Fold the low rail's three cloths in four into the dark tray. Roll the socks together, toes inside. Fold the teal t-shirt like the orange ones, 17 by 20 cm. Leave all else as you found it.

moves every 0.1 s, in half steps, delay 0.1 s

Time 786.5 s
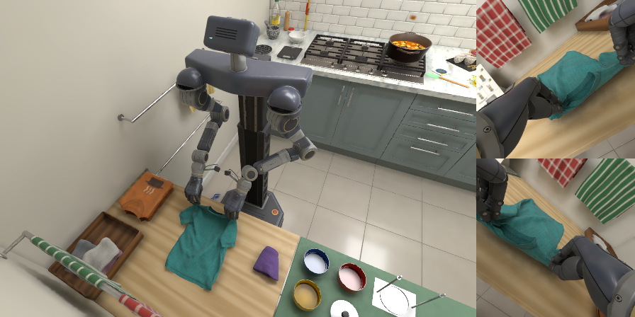C549 R431767413498597475470476408000t514543624i521549625m502551627r487547621l472549609e460713524 L472767393482597483550524583000t516459626i521446627m502452626r487453622l472451609e567719454

R508510518 L508508518502500499500
R509510521 L509510521502500499500
R509510521502500499500 L509510521502500499500
R508510518 L510510519502500499500
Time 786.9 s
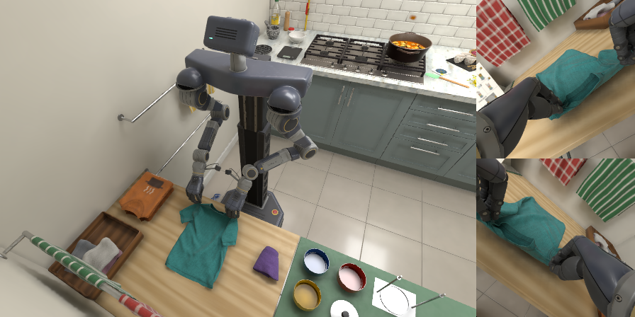C549 R432769416498597476470477407000t514543624i521549625m502551627r487547621l472549609e461711526 L473769396483597484551523583000t516459626i521446627m502452626r487453622l472451609e569718454

R508510517502500499500 L508510517502500499500
R505506512 L503508511
R501502504 L501502504
hold
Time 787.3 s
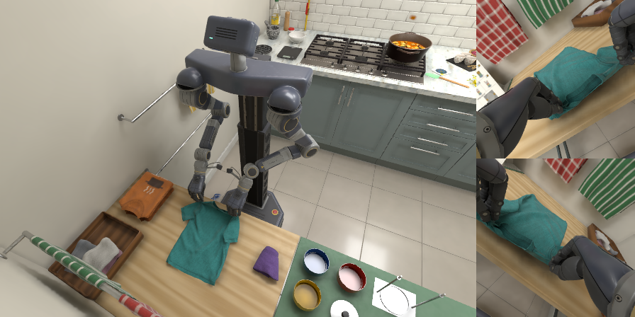C549 R434771419499598478470479407000t514543624i521549625m502551627r487547621l472549609e462709528 L475771399483598485551521584000t516459626i521446627m502452626r487453622l472451609e570716455

hold
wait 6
R501502504502500500500 L502502507502500500500
R504506507 L507506512502500499500
R506506510502500499500 L509506513502500499500e509496496
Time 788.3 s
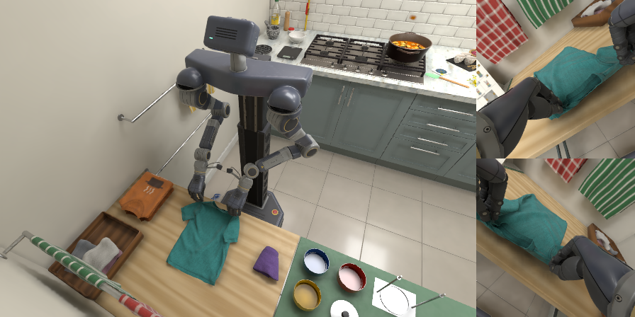C549 R434771420499598479470480407000t514543624i521549625m502551627r487547621l472549609e462709528 L475771400483598486551521584000t516459626i521446627m502452626r487453622l472451609e570716456

R504506509505500497500 L509506513504500499500
R504504507 L509506513505500497500
R504504507502500499500 L509506513
R504506509502500499500 L507506512502500499500
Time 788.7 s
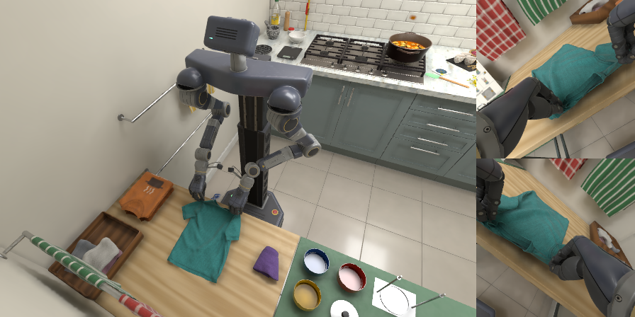C549 R435773421500598481470482406000t514543624i521549625m502551627r487547621l472549609e462709528 L477773403485598489551518584000t516459626i521446627m502452626r487453622l472451609e572715455

R504506509504500499500 L507506512502500499500
R504506509 L509508513502500499500
R506506510 L509508513502500499500
R506508510502500499500 L507506512
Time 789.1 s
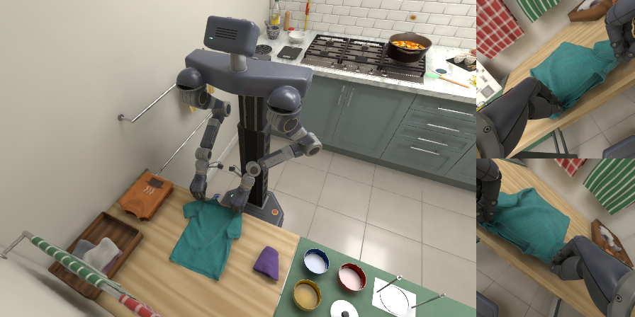C549 R436774423501599484469485406000t514543624i521549625m502551627r487547621l472549609e463708529 L479774406486599490551516585000t516459626i521446627m502452626r487453622l472451609e573714456

R504506507 L507506512502500499500
R504506507 L507506512
R504506507 L508506510
R503504505 L504504507
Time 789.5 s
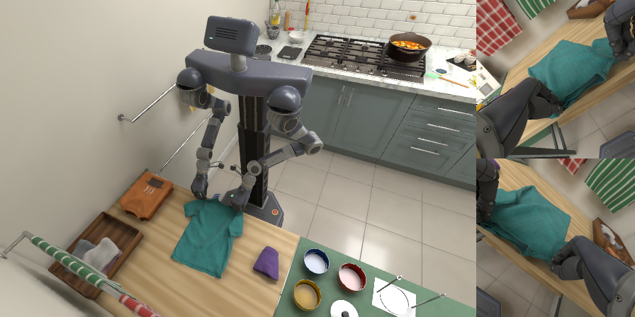C549 R437776425502599485469486406000t514543624i521549625m502551627r487547621l472549609e463707530 L480776408486599492551514585000t516459626i521446627m502452626r487453622l472451609e575713457

hold
hold
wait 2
Rt504524489i499487494m502492495r500502500l500502500 L500500500t502469487i498518493m503507496r500498500l499498501
R501500502t502507496i500502500m501503498r500508501l499507501 Lt500487494i499505497m502496498r499489501l498492501
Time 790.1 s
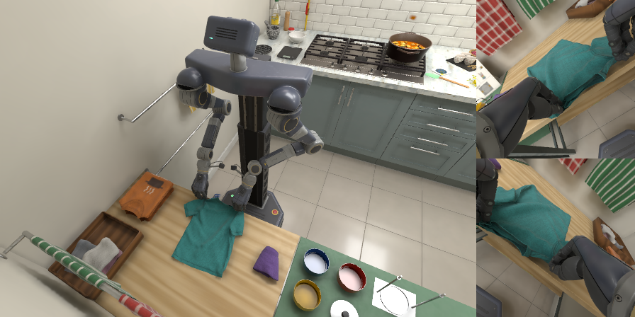C549 R438776426502599485469486406000t514543624i521549625m502551627r487547621l472549609e464707530 L481776409487599492551514585000t516459626i521446627m502452626r487453622l472451609e575713458

Rt501487500i499514501m501514500r499518501l499518501 Lt500509499i502490500m501483500r500481500l499483501
R500498502t500479501i498518501m501516499r500522501l500519500 Lt499517499i503486500m500481500r500481499l500481500
R500498502500500498500i500514500r500514500l501511499 Lt499520499i502483500m501484500r501488499l501488499
Ri499510499m501507499r501506499l501506499 L500498500t499512499i500492498m500493499l501493499
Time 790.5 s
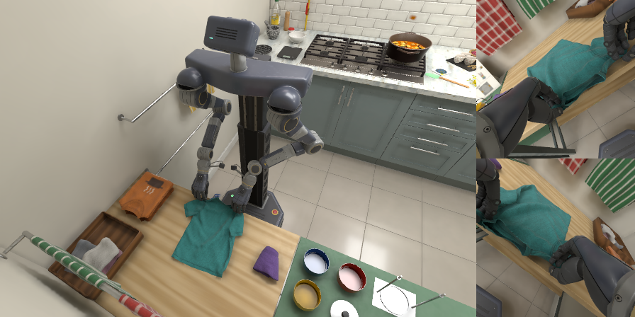C549 R438776426502599485469486406013t515534624i522560626m503563626r487564623l471565610e464707530 L481776409487599492551514585013t516465625i521437627m504437626r487436622l471435610e575713458

R500498500t500497500l501503499 Lt500504500i500499499
Ri499502500m500501500 L501498502
Lt500499500
Lt500499500
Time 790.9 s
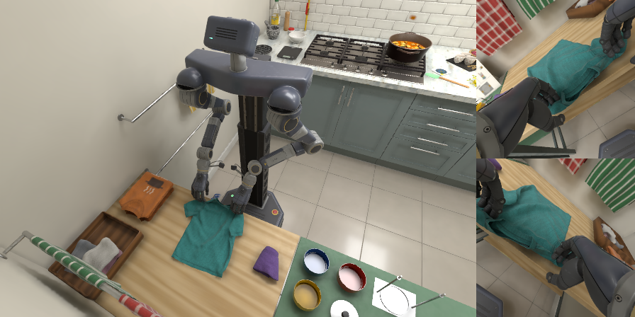C549 R438776426502599485469486406031t515524624i521569625m504570625r488570622l473571609e463707531 L481776409487599492551514585032t515477624i521430626m504430625r488431622l472428609e575712458

R501498502
hold
R503498505502500499500 L501496504502500499500
R504496509507500498500 L504494509507500498500
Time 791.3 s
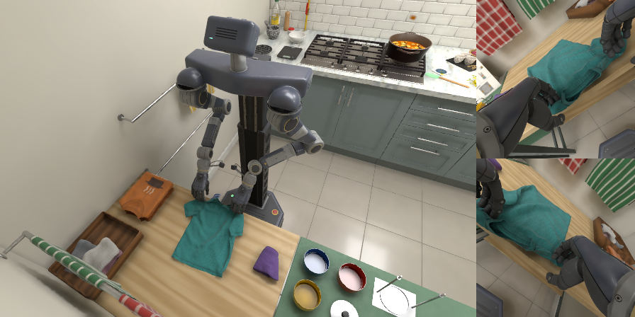C549 R438776427502599485469486406030t515524624i521569625m504570625r488570622l473571609e463706531 L481776409487599492551514585031t515476624i521430626m504430625r488430622l472428609e575712458

R503494511507500496500 L505494512507500496500
R506494510507500496500 L506494510507500496500
R506494510507500498500 L504494509507500498500
R504492509507500498500 L504494509507500498500
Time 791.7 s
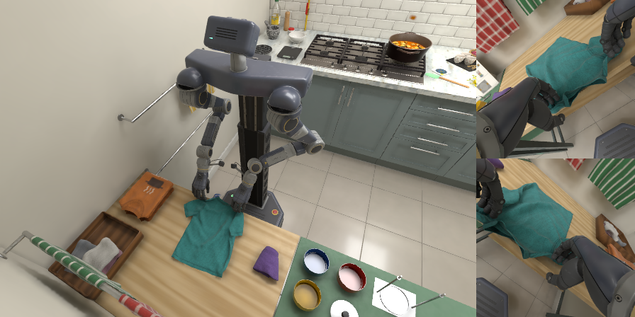C549 R439775429505599490469492405030t515524624i521569625m504570625r488570622l473571609e464706531 L482775412489599497551508585031t515476624i521430626m504430625r488430622l472428609e576712457

R500486506505500497500 L505488503505500497500
R497480503503500497500 L502480499505500497500
R497478503505500497500 L501476496
R496476501 L501476496502500499500
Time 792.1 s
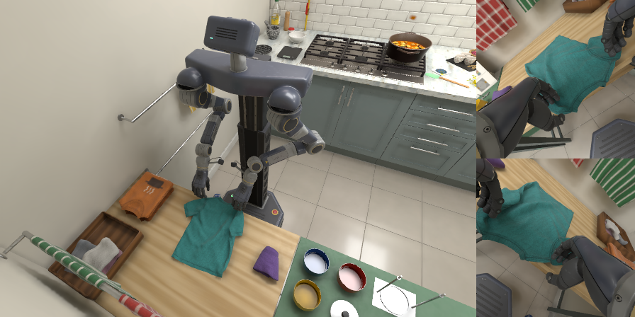C549 R439772430507600494469496405030t515524624i521569625m504570625r488570622l473571609e464705532 L483772413491600502552503586031t515476624i521430626m504430625r488430622l472428609e576712457

R494476500504500499500 L503476497505500497500
R494476500504498499500 L504476493505502497500
R481474493502490499500 L508476477502510499500
R469474484500484498500 L512474460500518500500
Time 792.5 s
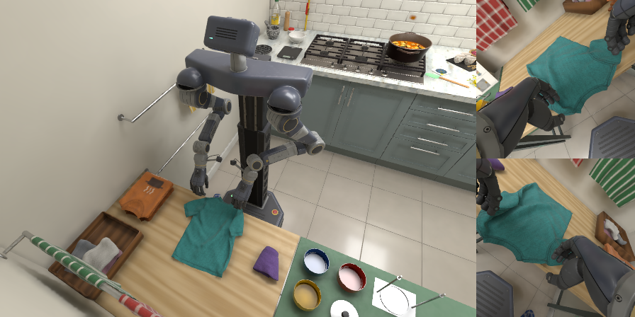C549 R438766431508600497469500405030t515524624i521569625m504570625r488570622l473571609e464706531 L484766411493600505552500585031t515476624i521430626m504430625r488430622l472428609e576712456

R464474478500480500500 L513474450500522500500e513498472
R464474478500480500500 L513474448500524500500
R466474479500480500500 L513474450500524500500
R466474481500480500500 L514474452500522500500
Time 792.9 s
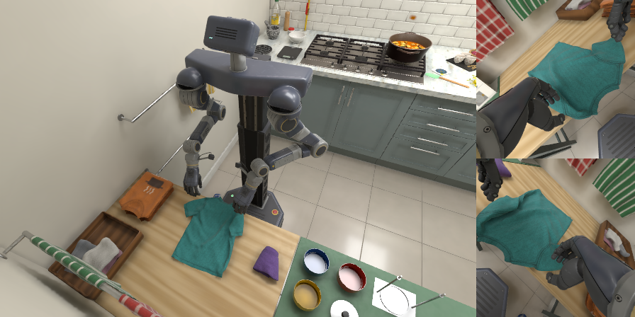C549 R431761427509600499483500401030t515524624i521569625m504570625r488570622l473571609e454713526 L487761401494600506565499576031t515476624i521430626m504430625r488430622l472428609e579712451

R464474480500480500500 L516474453500522500500
R464474480500480500500 L515472450500522500500
R466474481500480500500 L515474450500522500500e492510465
R466474481500480500500 L514474452498522500500e490510465
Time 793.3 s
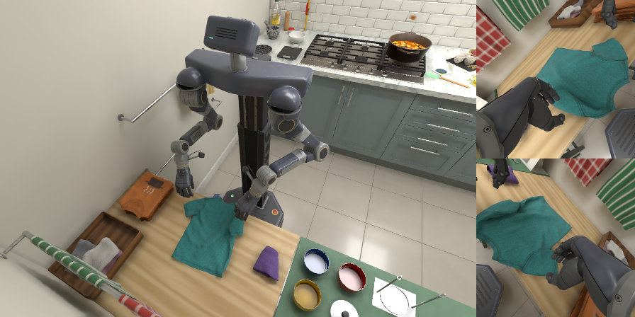C549 R423755422509600500499500400030t515524624i521569625m504570625r488570622l473571609e449721515 L490755390495600507577499564031t515476624i521430626m504430625r488430622l472428609e578714444

R466474481500480500500 L515474450498522500500e484514465
R468476481500482500500 L514476454500520502500
R480486491500490500500 L509484473500512502500
L504494493500504500500
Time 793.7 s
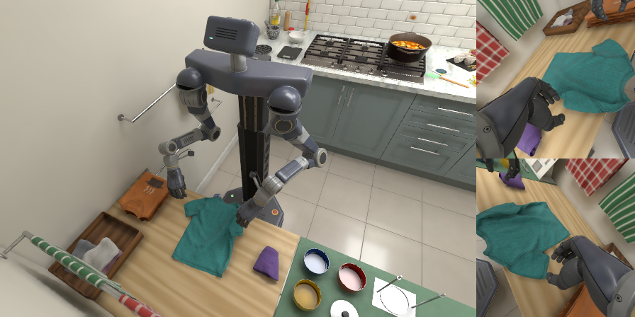C549 R416749417509600501514500401030t515524624i521569625m504570625r488570622l473571609e446727500 L493749379496600508587500550031t515476624i521430626m504430625r488430622l472428609e575716436

R501498504 L501498502
hold
hold
hold
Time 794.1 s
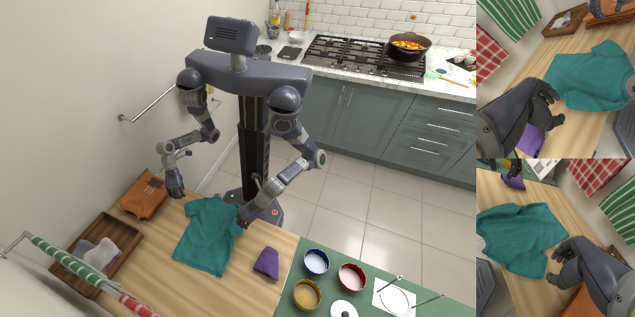C549 R415748417509600501515500401030t515524624i521569625m504570625r488570622l473571609e446727498 L493749378496600508588500548031t515476624i521430626m504430625r488430622l472428609e574717435

Le487508509
Le466520527
Le452526535
Le448526532
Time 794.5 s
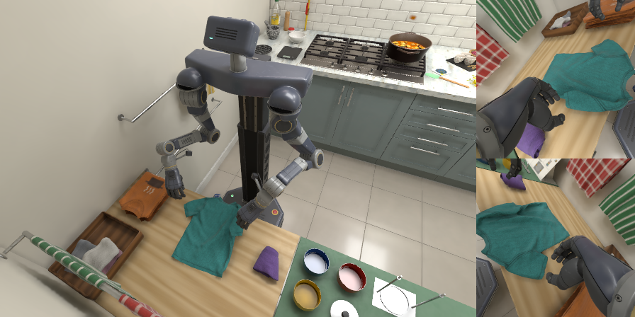C549 R415749417509600501515500401030t515524624i521569625m504570625r488570622l473572609e446727498 L493749378496600508588500548031t515476624i521430626m504430625r488430622l472428609e571719438

Le447522528
Le450518526
Le453514521
Le458512518
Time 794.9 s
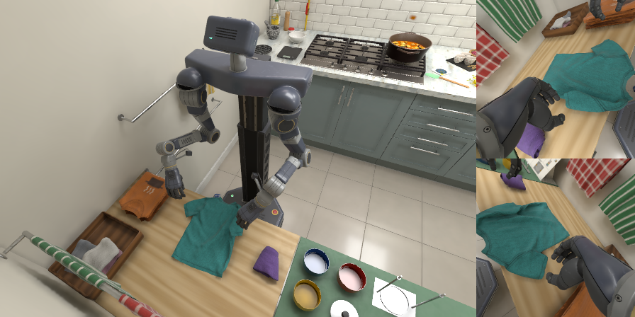C549 R415749417509600501515500401030t515524624i521569625m504570625r488570622l473571609e446727498 L493749378496600508588500548031t515476624i521430626m504430625r488430622l472428609e559724445

Le463510515
Le468508512
Le470506511
Le473504510
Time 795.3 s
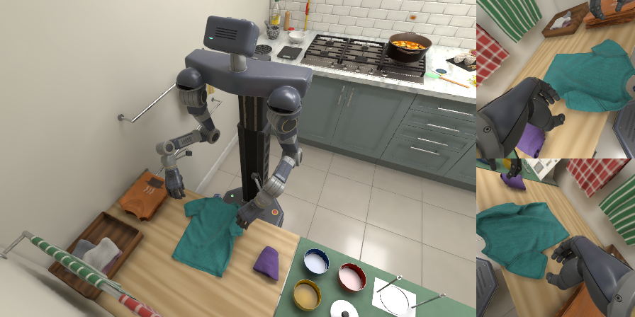C549 R415749417509600501515500401030t515524624i521569625m504570625r488570622l473571609e446727498 L493749378496600508588500548031t515476624i521430626m504430625r488430622l472428609e551726448

R509500496500494502500t500501500i500499500m500499500r500499500l500499500 L498500491498502500500t500497499i500502499r500502500l500502500
R528502487500484502500 L490500473498508500500t501489498i500507499m500502500
R543502478500478502500t500501500 L482502458498514500500t500497500i500502500m501500500
R546502474499476504500 L478502455496516499500t501489498i500506499m500503500
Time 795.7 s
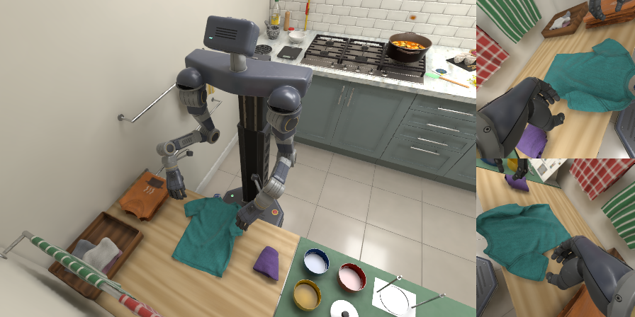C549 R418749416508600502520500402029t515524624i521568625m504569625r488569622l473571609e445727497 L492749375496600507589500546025t515472624i521433625m504431625r488432622l472430609e543727447

R546502474497476503500 L480502456496514499500t499504501i500498500m500502500
R545502476497476503500 L483502454496514499500
R545502478497476503500 L482500456496514499500i500497501
R547502477498476501500 L480500456496514499500
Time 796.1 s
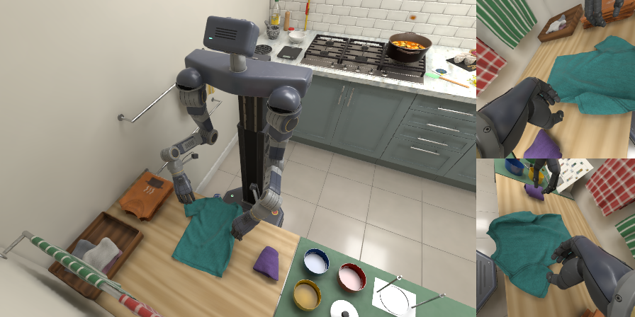C549 R427750410505600502538500408028t515525624i521568625m504569625r488569622l473571609e443728495 L488750365498600506594500535022t515470624i521434625m504433625r488432621l472430609e527729437

R547502477500478502500 L480502456496514499500
R545502476499476504500 L480502456494514499500
R545502476497476503500 L482500456494514499500
R545502476498476501500 L482500456496514499500
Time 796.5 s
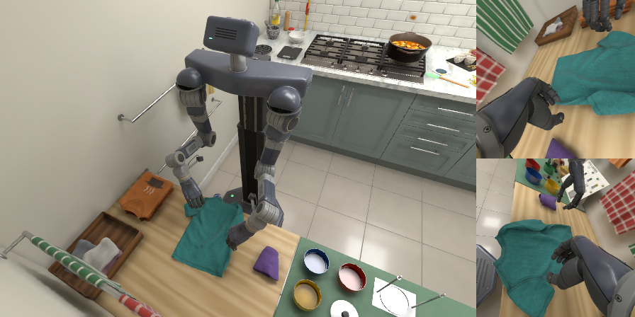C549 R438750404502600502555500416028t515525624i521568625m504569625r488569622l473571609e441728490 L483750354499600503597500524025t515473624i521433626m504433625r488432621l472430609e516726426

R545502476498476501500 L482500456496516499500
R545502476497478503500 L481502454496514499500
R545506476499478504500 L481504462496514499500
R546512474500478502500 L484510475498516501500
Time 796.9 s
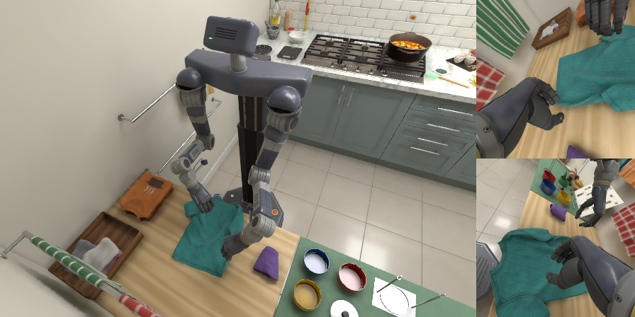C549 R448751399500600500569500428028t515525624i521568625m504569625r488569622l473571609e440729484 L479751344500600501599500513025t515473624i521433626m504433625r488432621l472430609e509721415

R548514475498478500500 L484514483500516502500
R547516477499478498500 L485516488500516502500
R545516476500478498500 L485516488500516502500
R544516474500478500500 L485516486500516502500
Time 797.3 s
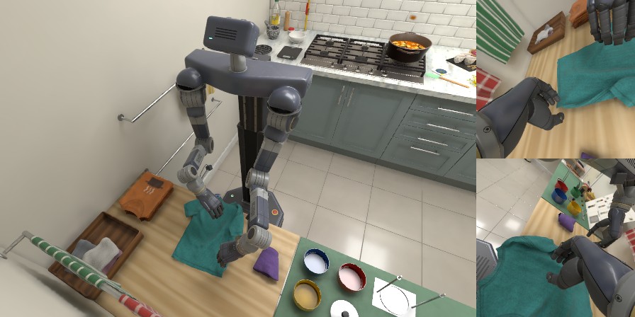C549 R458754393500600500580500441028t515525624i521568625m504569625r488569622l473571609e440729477 L475754339499600500600501500025t515473624i521433626m504433625r488432621l472430609e507718409

R546516474500478500500 L485516486500516502500
R548516475498478500500 L485516486500516502500
R546516474498480500500 L485514488500516502500
R545516476500480500500 L485514488500516502500
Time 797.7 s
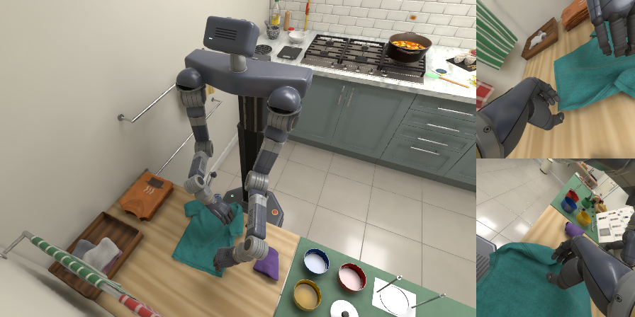C549 R468758386500600500590501455028t515525624i521568625m504569625r488569622l473571609e441727468 L472758335498600501599502487025t515473624i521433626m504433625r488432621l472430609e506715403

R545516476500478500500 L483516487500518502500
R546516474498478500500 L483516485500518502500
R546516474498478500500 L485516486500516502500
R543516476500478500500 L485514486500516502500
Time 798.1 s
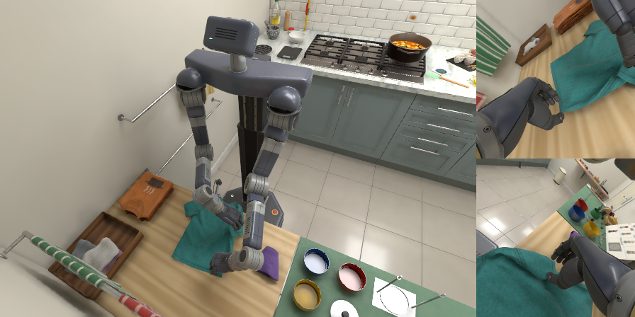C549 R478762380499600500596501471028t515525624i521568625m504569625r488569622l473571609e442725459 L468762332497600501597504474025t515473624i521433626m504433625r488432621l472430609e506710395

R535512482500484498500 L486510490500512502500
R518506492499492498500 L493504496500506502500
R504500501498498500500 L500500502
R499498504
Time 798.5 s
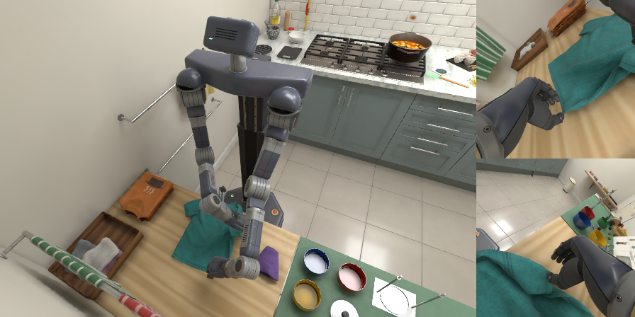C549 R486765376500600501599500483028t515525624i521568625m504569625r488569622l473571609e444722451 L465765329495600502594505466025t515473624i521433626m504433625r488432621l472430609e506705389

hold
hold
hold
R497500503 L499498504
hold
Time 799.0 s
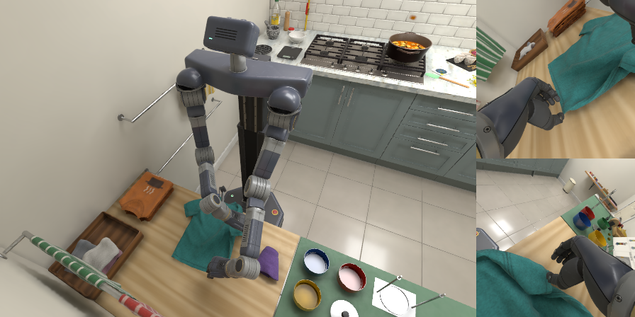C549 R486765376500600500599500483028t515525624i521568625m504569625r488569622l473571609e444722451 L465765329495600502594505466025t515473624i521433626m504433625r488432621l472430609e506705389

hold
R500498502
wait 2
R504500501
R506502501 L499500504
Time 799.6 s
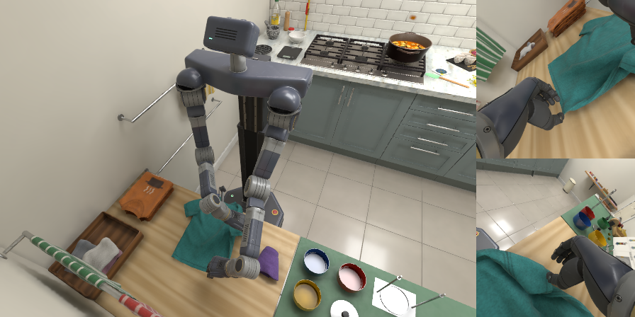C549 R486765376500600500598500483028t515525624i521568625m504569625r488569622l473571609e444722452 L465765329495600502594505466025t515473624i521433626m504433625r488432621l472430609e506705389

R508504502 L501504504
R508504500 L500504506
R508504500 L501502504
R508504500 L499502504
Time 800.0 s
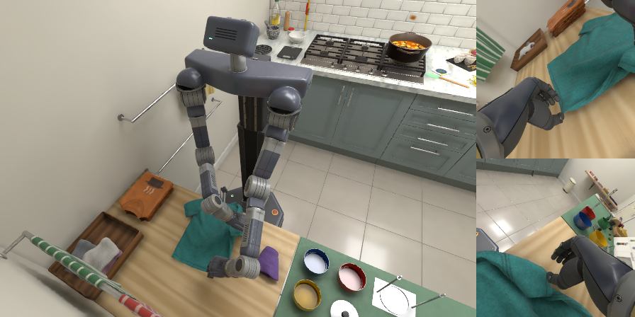C549 R487766376500600500598500483028t515525624i521568625m504569625r488569622l473571609e444722451 L465766330495600502594505466025t515473624i521433626m504433625r488432621l472430609e506705390

R506502501
hold
hold
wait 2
R500502502 L500502502
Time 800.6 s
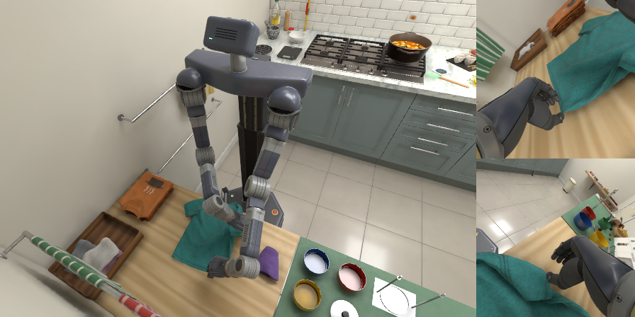C549 R488767376500600500598500483028t515525624i521568625m504569625r488569622l473571609e445721451 L465766330495600502594505466025t515473624i521433626m504433625r488432621l472430609e506706390

R500514502e504516499 L500516502e499512496
R500530502e504534499 L501530502e499530498
R500538502e500540498 L499536504e499538498
R500530502e500534498 L500530502e501532496
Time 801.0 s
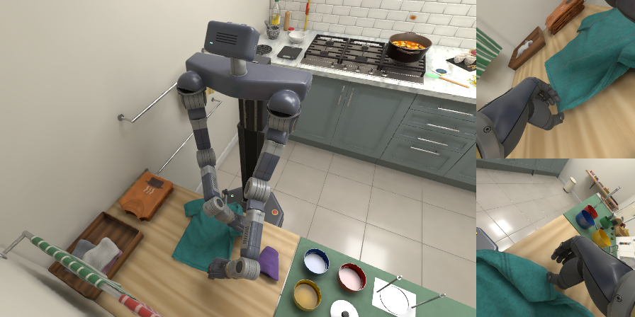C549 R488772376500600500598500483028t515525624i521568625m504569625r488569622l473571609e445725451 L465771330495600502594505466025t515473624i521433626m504433625r488432621l472430609e506709390

R500516502e500520498 L500516502e501518496
hold
hold
hold
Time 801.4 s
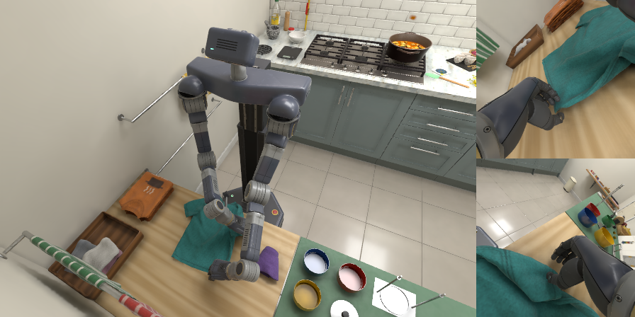C549 R488775376500600500598500483028t515525624i521568625m504569625r488569622l473571609e445730451 L465775330495600502594505466025t515473624i521433626m504433625r488432621l472430609e506714390

hold
hold
R500502502 L500500502
L501502502
R499504504 L501504504
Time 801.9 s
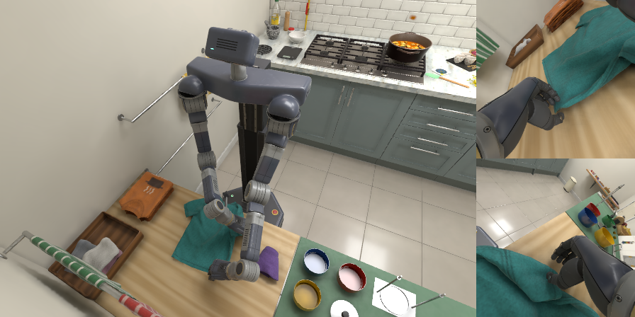C549 R488776376500600500598500483028t515525624i521568625m504569625r488569622l473571609e445730451 L465775330495600502594505466025t515473624i521433626m504433625r488432621l472430609e506714389

R500504502 L499504504
R500504502 L499504504
R500504502 L500502502
R500506502 L500504502
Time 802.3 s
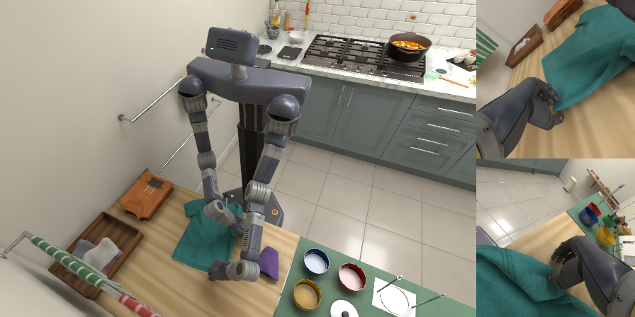C549 R488776376500600500598500483028t515525624i521568625m504569625r488569622l473571609e445730451 L465776330495600501594505466025t515473624i521433626m504433625r488432621l472430609e506714389

R500504502 L500504502
R500504502
R499506504 L501502502
R501508504 L501504502
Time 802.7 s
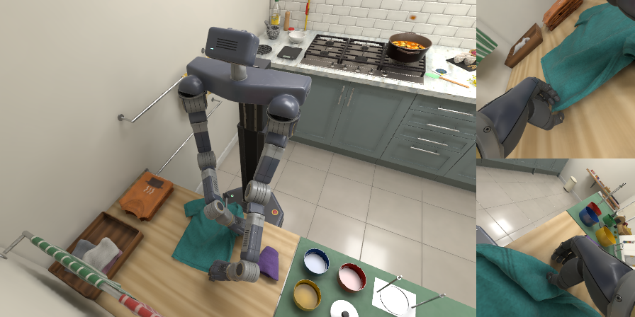C549 R488777376500600500598500483028t515525624i521568625m504569625r488569622l473571609e445730451 L465777330495600502594505466025t515473624i521433626m504433625r488432621l472430609e506714389

R501510504t500501500 L500506502
R500498502 L500496502
Li500499500
Rt500501500
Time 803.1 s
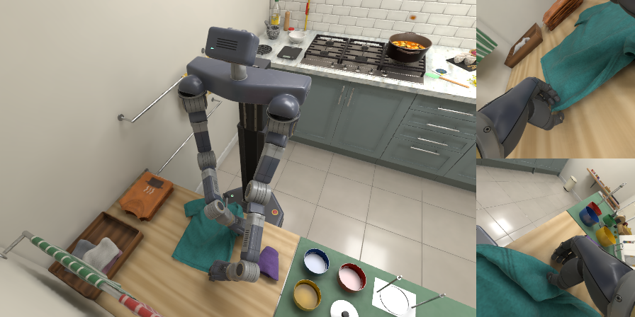C549 R488777376499600500598501483028t515525624i521568625m504569625r488569622l473571609e445730451 L465777330495600502594505466025t515473624i521434625m504433625r488432621l472430609e506714389

hold
hold
hold
hold
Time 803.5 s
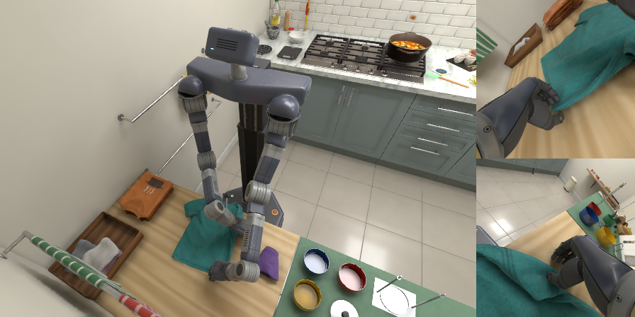C549 R488777376500600500598500483028t515526624i521568625m504569625r488569622l473571609e445730451 L465777330495600502594505466025t515473624i521433625m504433625r488432621l472430609e506714389

Rt500505500i500495500m500495500r500495500l500495500 Lt500495500i500505500m500504500r500505500l500505500
R499500504
Rt500505500i500494500m500495500r500495500l500495500 Lt500495500i500505500m500504500r500505500l500505500
Rt500504500i500494500m500495500r500495500l500495500 Lt500496500i500505500m500504500r500505500l500505500
Rt500504500i500494500m500495500r500495500 L501500502t500496500i500505500m500504500r500505500l500505500
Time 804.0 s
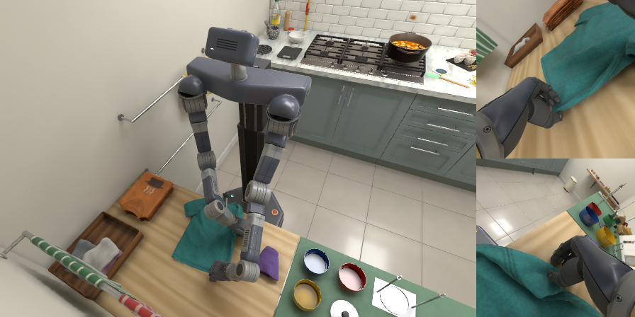C549 R488777376500600500598500483019t515530624i521563626m504564625r488564622l472566609e445730451 L465777330495600502594505466016t515468624i521438625m504437625r488437622l472435609e506714389

Rt500504500i500494500m500495500r500495500l500496500 L501502502t500496500i500506500m500504500r500505500l500505500
Rt500505500i500494500m500495500r500495500l500496500 L500504502t500496500i500506500m500504500r500505500l500505500
Rt500505500i500494500m500495500r500495500l500496500 L500506502t500496500i500506500m500504500r500505500l500505500
R502502500t500505500i500493499m500495500r500495500l500496500 Lt500495500i500507499m500505500r500505500l500506500
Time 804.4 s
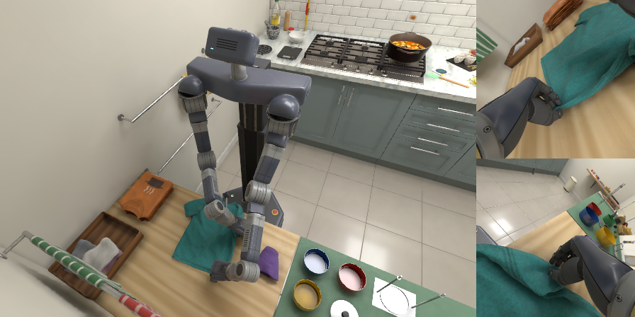C549 R488777376500600500598500483007t515534625i521556626m504557625r488558622l472560609e445730451 L465777330495600502594505466006t515464624i521444626m504442625r488444622l472441609e506714389

R502504500t500505500i500493499m500495500r500495500l500496500 L503504503t500495500i500507499m500505500r500505500l500506500
Rt500506500m500494500r500495500l500496500 Lt500495500i500504499m500505500r500505500l500506500
Rt500502500m500494500r500495500l500495500 Lt500493499i500502499m500505500r500505500
R500504502t501509497i499495498m500498498r500495500l500494500 Lt500492499m500505500
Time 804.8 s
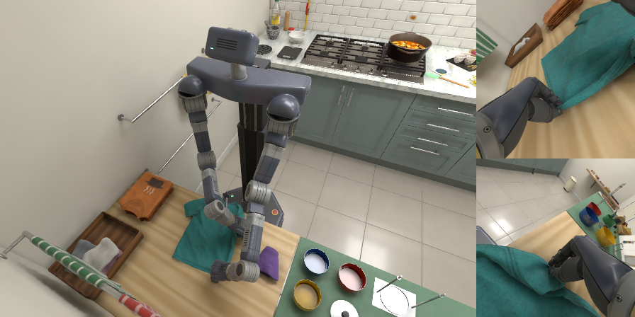C549 R488777376500600500598500483000t515537626i521550625m504551626r488551622l472555609e445730451 L465777330495600501594505466000t515461625i522447626m504448625r488450622l472449609e506713389

Rt502521493i498489496m501496497 L501506502t501492497i499506498m500502499
R500502502t503531487i498485493m501494496 Lt502481493i498513496m501505497
Rt504534485i498483492m501493497 Lt504471486i498518493m501508495
R498502501 Lt504468485i498519492m501509495
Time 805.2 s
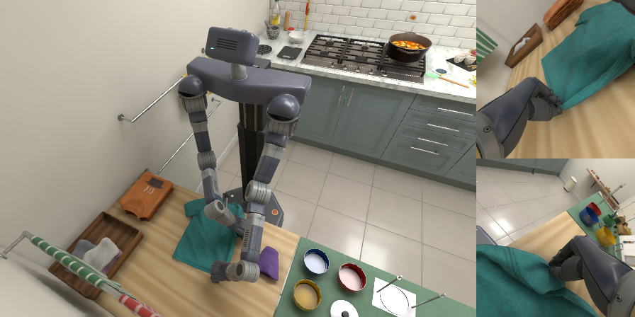C549 R488777376500600500598500483000t514540625i520550625m505547624r488547622l472549609e445730451 L465777330495600502594505466000t514460625i521447626m504449626r488453622l472451609e506713388

R496502501 L499504504
R495502503 L497504505
R493502504t504528486 Li499519492
R491502504 L496504507
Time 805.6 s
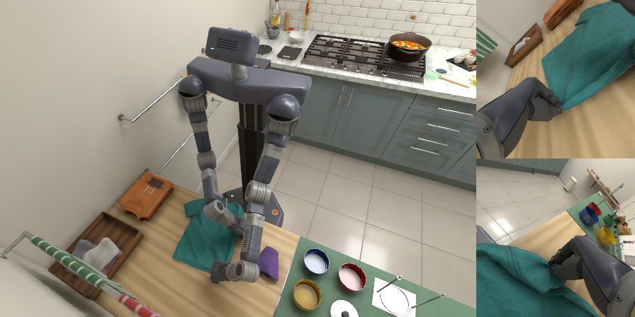C549 R488777376500600500599500483000t514543624i522550626m505547624r488547622l472549609e445730451 L465777329495600501594505466000t514459625i521448626m504449626r488453622l472451609e506713389

R491502504
L494504507
R493502502 L494504507
R491504504 L494504507
